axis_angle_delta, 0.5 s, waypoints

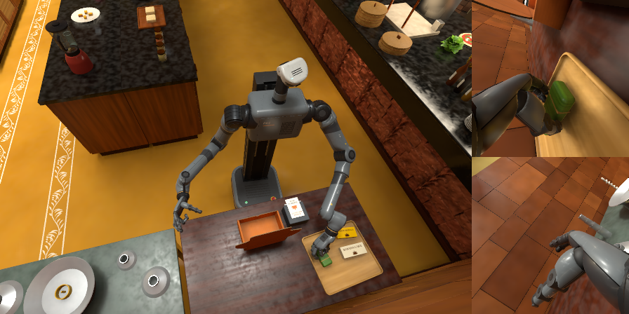R 504 -490 270, 77 62 15, 62 -78 7, 96, tips 17 -13 122, 29 106 123, 6 107 125, -13 40 67. L 699 176 28, 56 17 -82, -28 96 0, 52, tips 16 -13 123, 27 -81 124, 6 -81 124, -13 -40 64. Base. Camera 882 -341 1419, -52 9 -85, 13 99 2

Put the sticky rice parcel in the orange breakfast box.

right position: 0.0 0.0 0.0; thumb: 0.0 0.0 0.0; ring: 0.0 0.0 0.0
left position: -2.3 -0.6 6.4; rotation: 0.00 0.10 -1.00 0.7; gripper: 3.6; thumb: 0.2 -1.9 -0.3; index: -0.1 1.1 -0.1; middle: 0.0 1.1 -0.2; ring: 0.0 -0.1 -0.5
